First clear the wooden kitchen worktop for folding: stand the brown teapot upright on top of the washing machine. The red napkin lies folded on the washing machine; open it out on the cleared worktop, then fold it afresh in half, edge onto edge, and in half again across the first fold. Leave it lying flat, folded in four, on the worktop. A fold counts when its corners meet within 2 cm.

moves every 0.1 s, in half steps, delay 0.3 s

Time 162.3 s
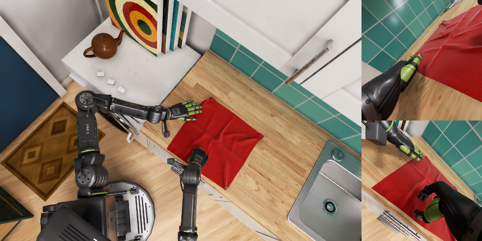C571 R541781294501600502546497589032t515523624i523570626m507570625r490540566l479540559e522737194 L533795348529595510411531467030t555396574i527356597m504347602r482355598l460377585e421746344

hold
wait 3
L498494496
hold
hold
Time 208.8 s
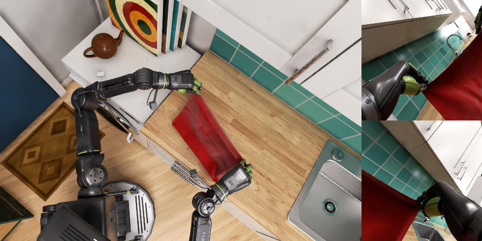C571 R582717280565559548547419535000t514540624i526548625m503545625r490543556l478542551e529735176 L538717351568573503427568497000t515461625i525451625m507449627r490457557l478458551e422736344

R536548520502498496500e492498526 L536548522500494496500
R536548520502498496500e490510530 L536550522502494498500
R534546522504498496500e488526540 L536550522502494498500
R534546522 L534546520500496498500
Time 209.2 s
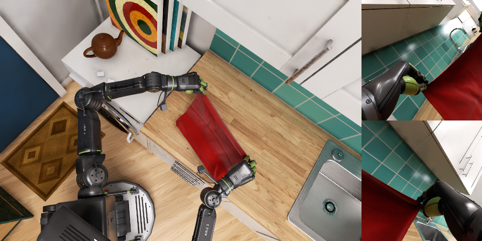C571 R591729286565557550545418534000t514540624i526548625m503545625r490543556l478542551e528735179 L547729356569572506428569493000t515460625i525451625m506449627r490457557l478458551e425737345

R530544518502500496500 L530544520500496498500
R522532512502500496500 L522532514502496498500
R514518506 L514518508502496498500
R504506500 L506506500
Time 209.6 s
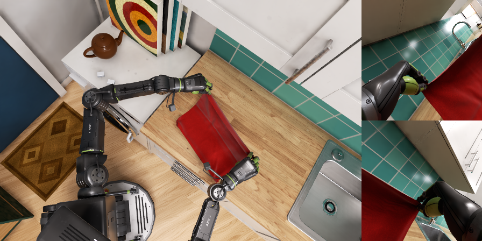C571 R599740291566554552543416534000t514540624i526548625m503545625r490543556l478542551e526740187 L555740362570571509429570491000t515460625i525451625m506449627r490457557l478458551e431741346

hold
hold
hold
hold
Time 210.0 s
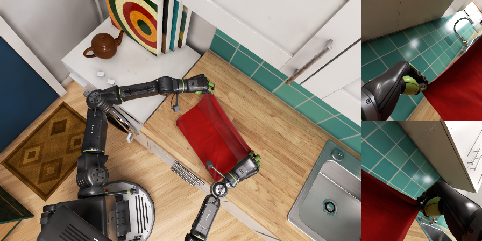C571 R602744293567553552542415533000t514540624i526548625m503545625r490543556l478542551e524744192 L558744364570571511430571490000t515460625i525451625m506449627r490457557l478458551e434744346

hold
L496496496
R494496496
hold
R498496496
hold
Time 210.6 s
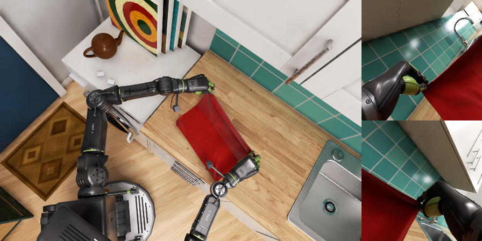C571 R602744293567553552542415533000t514540624i526548625m503545625r490543556l478542551e524744192 L558744364570571511430571490000t515460625i525451625m506449627r490457557l478458551e434744346

hold
hold
R490486492 L492486492
R482474486 L482472486500502500500
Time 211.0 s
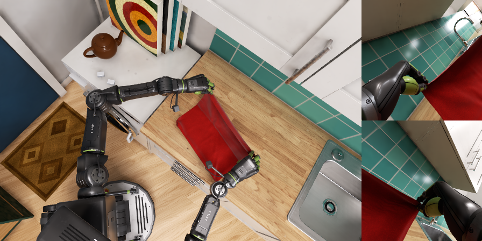C571 R602744293567553552542415533000t514540624i526548625m503545625r490543556l478542551e524744192 L558744364570571511430571490000t515460625i525451625m506449627r490457557l478458551e434744346

R472456478498500502500 L470454478500504502500
R462442472498500504500e514454460 L462440472500506502500
R456434470498500504500e510444456 L458430470500506502500
R454432470496500504500 L454430468498506504500
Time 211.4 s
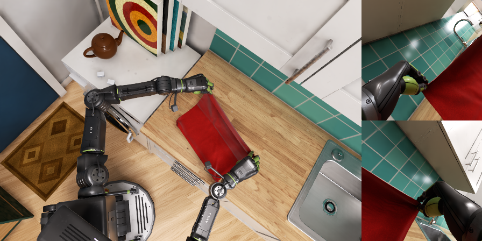C571 R600741292567553552542415533000t514540624i526548625m503545625r490543556l478542551e525743189 L556741363570571510430571491000t515460625i525451625m506449627r490457557l478458551e433743346

R456430470496500504500 L454428468498508504500
R456432468498500506500 L456430468500508502500
R456430468498500504500 L456430468500506502500
R454430468496498504500e492442470 L454430468500506502500
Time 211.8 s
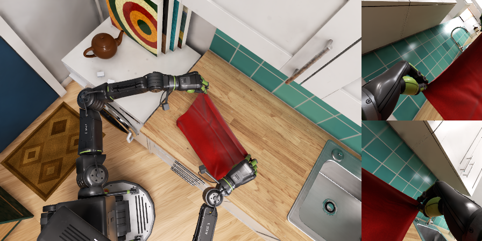C571 R591728286565556551544417535000t514540624i526548625m503545625r490543556l478542551e528732179 L547728357569572507428569493000t515460625i525451625m506449627r490457557l478458551e427739345

R450432466496498504500e490442468 L452434464500508504500
R448438462498498504500e490450466 L450438462500508504500
R446446458498496504500 L446444458498508504500
R446452456496494504500 L444450454498506504500
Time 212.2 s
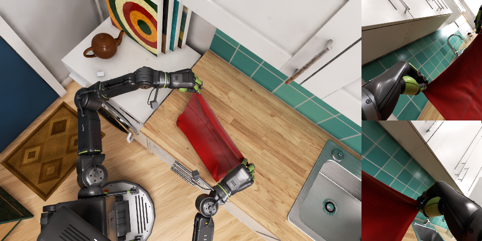C571 R580712279563560550546420537000t514540624i526548625m503545625r490543556l478542551e527720171 L536712350567574503426568497000t515460625i525451625m506449627r490457557l478458551e425737345

R454460458498492504500 L448460450500506504500
R466472458498490502500 L452472446500506504500
R482484460498490502500 L460482440500506504500e488498498
R494494462500490502500 L463490434e484496498
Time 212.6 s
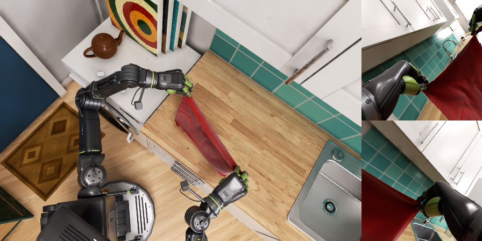C571 R568701270560562551547422541000t514540624i526548625m503545625r490543556l478542551e525711162 L524701341565576499424565501000t515460625i525451625m506449627r490457557l478458551e425737345

R500498464500488502500 L467496432500504502500e478494496
R502500462498488502500 L467498432500506502500t501486495i497506498m500508496r500500499
R502500462500488500500e494500460 L467498432500506504500t501484495
R502500464500488500500e494504460 L467498432t501486495e504500500
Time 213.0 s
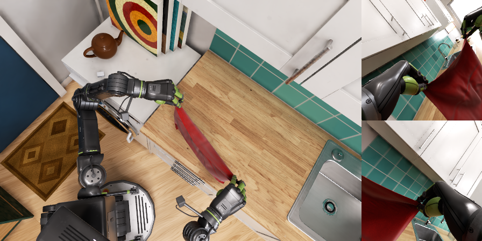C571 R565698262555563555545422545000t514540624i526548625m503546625r490543556l478542551e524710152 L515698328563577498423564504000t515460625i525451625m506449627r490457557l478458551e423736344

R502500464500488502500e494506462 L469500432500504502500t501484495i498506498e526508506
R500500464500488502500 L467500432500506504500t501483494i498507497m498509495e570522509
R502504464498490500500 L470502436498506504500t502481493i498508497m498510495
R504508468500492500500 L474506442t502479492i497509496m499511494
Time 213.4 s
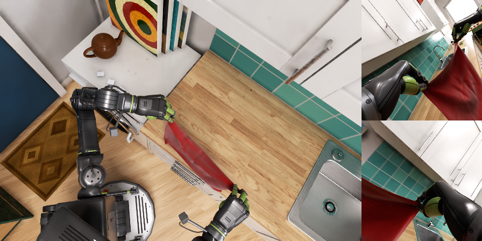C571 R565698255549564559541423549000t514540624i526548625m503546625r490543556l478542551e523711142 L508699313562579496422562506000t515460625i524451625m507449627r490457556l478458551e421736344

R500520476500492502500 L478516454500504502500t502479492
R496530482 L484526468502504504500
R494538490500498500500 L488538480502504504500i496510496
R496544496 L492544490500504502500t501482494i497509497m497510495
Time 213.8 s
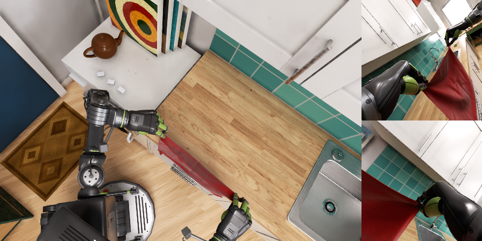C571 R566700248545564562537423552000t514540624i526548625m503546625r490543556l478542551e522713134 L502700300560579493421561509000t515459625i525451625m507450626r490457556l478458551e434738346

R498546496 L492544498t501481492i496510496
R500544496 L498542496498504502500t500482493
R500534498 L500532496t500486496i498507498m497508496
R500522498 L500520496t500488496i499506498m497506497
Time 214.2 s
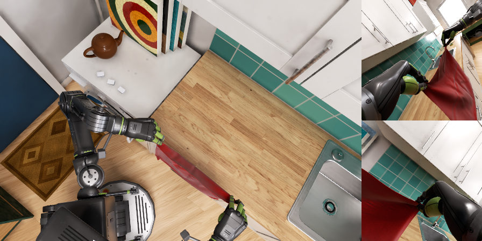C571 R565709247543564563537423553000t514540624i526548625m503546625r490543556l478542551e523719131 L499710297558581493420558511000t516459625i525450626m509449627r490457556l478458551e411735341

R500510498 L498508496
hold
L498498498i498505498
Lm500506497
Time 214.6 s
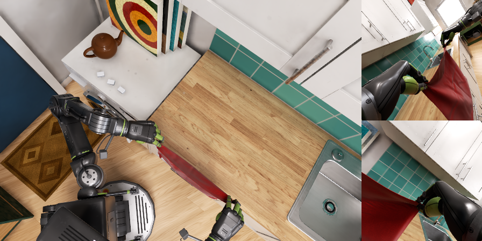C571 R565716246543564563537423553000t514540624i526548625m503546625r490543556l478542551e524725130 L499716296557582491419558512000t515460626i525451625m506450627r490457556l478458551e401736337

hold
hold
L500498498
R502500496 L502498498502500500500
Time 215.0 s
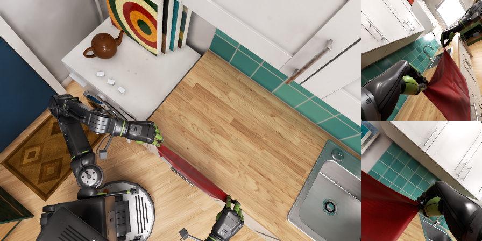C571 R565716246543564563537423553000t514540624i526548625m503546625r490543556l478542551e525725130 L499717296557582491419558512000t515460625i524452625m506451626r490457556l478458551e401736337

hold
hold
hold
R498498498
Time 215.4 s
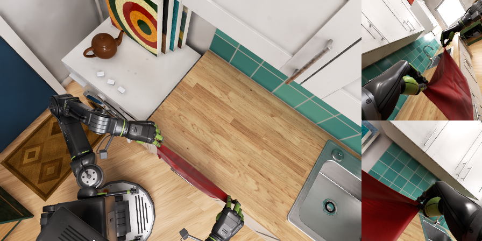C571 R565717246543564563537423553000t514540624i526548625m503546625r490543556l478542551e525725130 L499717296557582492419558512000t515460625i524452625m506451626r490457556l478458551e401736337

hold
hold
hold
hold
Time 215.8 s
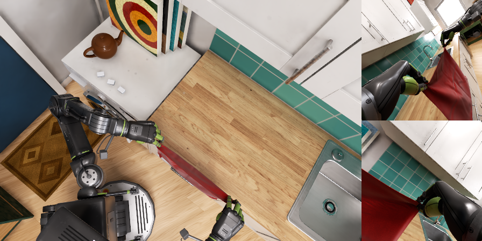C571 R565717246543564563537423553000t514540624i526548625m503546625r490543556l478542551e525725130 L499717296557582492419558512000t515460625i524452625m506451626r490457556l478458551e401736337

hold
hold
hold
hold
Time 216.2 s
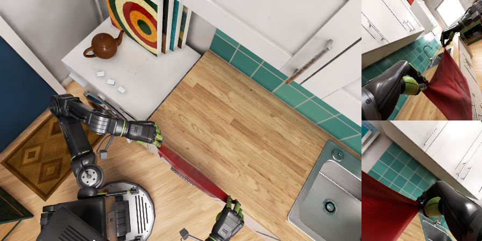C571 R565717246543564563537423553000t514540624i526548625m503546625r490543556l478542551e525725130 L499717296557582492419558512000t515460625i524452625m506451626r490457556l478458551e401736337

hold
R502500502 L502502502
R506504508500502498500 L506504508
R512508516500506498500 L512506518500498500500
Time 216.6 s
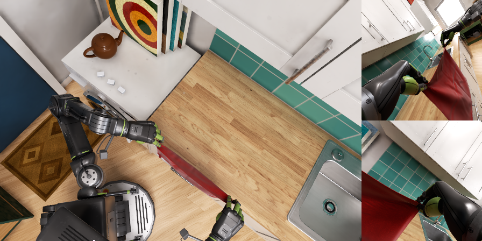C571 R565717246543564563537423553000t514540624i526548625m503546625r490543556l478542551e525725130 L499717296557582492419558512000t515460625i524452625m506451626r490457556l478458551e401736337

R516510522502508500500 L516510526500496498500
R518510526502508498500 L520512528500496498500
R518510528502508498500 L522510530500496498500
R520506528502506498500e510506538 L524506532500496498500
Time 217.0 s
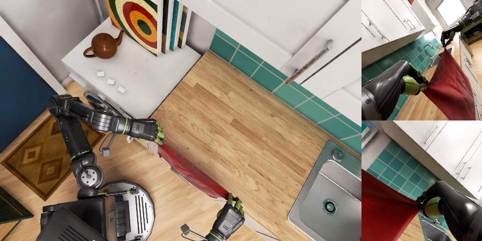C571 R567718249546564562538423552000t514540624i526548625m503546625r490543556l478542551e526727133 L501718300557582492419558511000t515460625i524452625m506451626r490457556l478458551e400736337

R522504528502506498500e508502536 L524504534500496496500
R522500530 L524500534500496498500
R520498530500504500500 L524498534502496498500
R520498530500506498500 L526498534502496498500
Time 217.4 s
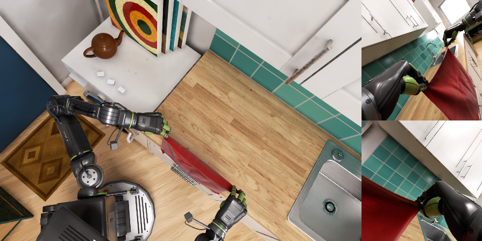C571 R572720256549563560540422549000t514540624i526548625m503546625r490543556l478542551e529729141 L507720307559581493420559509000t515460625i524452625m506451626r490457556l478458551e399736337

R522498530502506498500 L524498536500496496500
R520498528502506498500 L526498536500496496500
R516496526502506498500 L528498538500496498500
R514496526502506498500 L532498542500496498500
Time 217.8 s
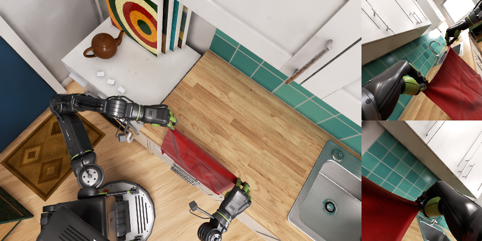C571 R578721263552562558541422547000t514540624i526548625m503546625r490543556l478542551e530729149 L513721315560580495421560507000t515460625i524452625m506451626r490457556l478458551e402736338

R512498524502508498500 L534498544500496496500
R508498522502508498500 L534498544502496496500
R508498522502508498500 L536498546502496496500
R508496520500510498500 L536498546500496496500
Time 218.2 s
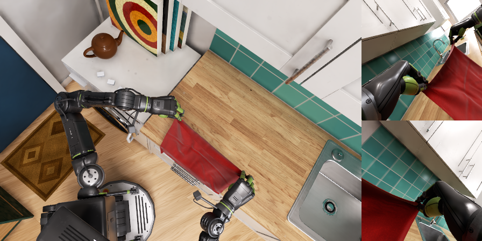C571 R582720270555561557542421544000t514540624i526548625m503546625r490543556l478542551e531731158 L520721325562578496422562504000t515460625i524452625m506451626r490457556l478458551e406736340

R508496520500510498500 L536498546500496498500t501487496i498505498
R508496522502508498500 L536496546500496498500
R508498522502508500500e492494534 L536496546500496496500
R508496520502508498500 L536498546502496496500
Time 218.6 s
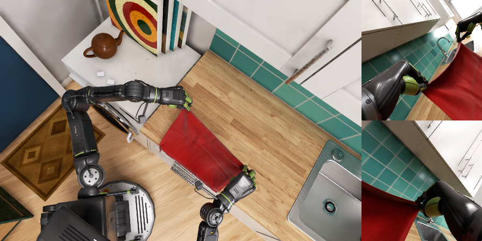C571 R584721275560560553545420541000t514540624i526548625m503545625r490543556l478542551e530732165 L529721336564577498423564502000t515460625i524452625m506451626r490457556l478458551e413736342

R506496520502508498500 L534498546502494496500t501486495m499507496
R506498520500508498500 L534496542t501487496m499506497
R506498518500508498500e490488536 L532496540500496496500
R506496514502506498500e490482526 L522498530
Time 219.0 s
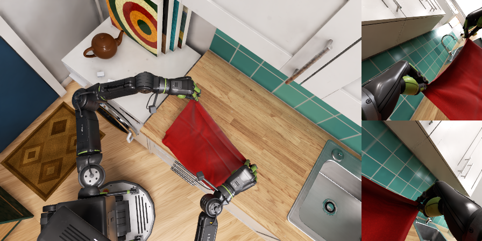C571 R587720281563559550546419537000t514540624i526548625m503545625r490543556l478542551e529731173 L538721347565576500424565500000t515460625i524452625m506451626r490457556l478458551e422738344

R502494506502504500500e492486518 L512498518
R498496500e496496514 L506496506
Re498498508 L500494498
hold
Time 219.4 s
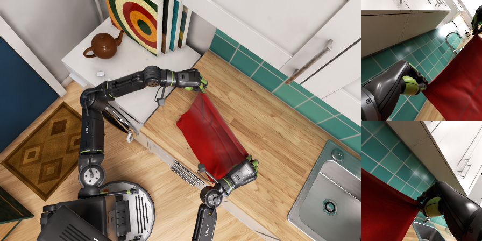C571 R589721285566559547548419534000t514540624i526548625m503545625r490543556l478542551e527729179 L544721355567574501426567498000t515460625i524452625m506451626r490457556l478458551e429739345

hold
hold
hold
hold
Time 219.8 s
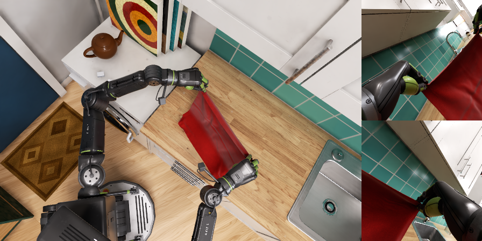C571 R589720285566559547548419534000t514540624i526548625m503545625r490543556l478542551e527728180 L545720356567574501426567499000t515460625i524452625m506451626r490457556l478458551e431740346

L496496496
R496496496
hold
hold
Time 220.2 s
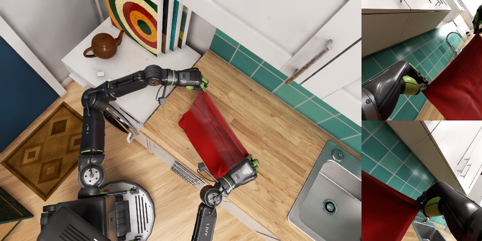C571 R589721285566559547548419534000t514540624i526548625m503545625r490543556l478542551e527728180 L545721356567574501426567498000t515460625i524452625m506451626r490457556l478458551e431740346

hold
hold
hold
hold
